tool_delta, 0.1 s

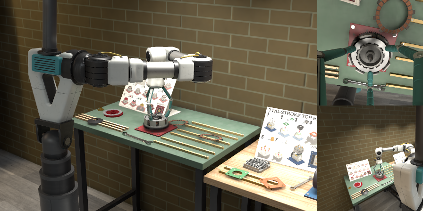R -17 759 2067, 0 100 0, 54 0 -84, 82, tips 0 -46 199, 42 25 199, -42 24 199. Camera 827, 0 32 95, 100 1 0

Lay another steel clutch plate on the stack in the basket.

R500500501500500500485t500500500i499499500m502499500
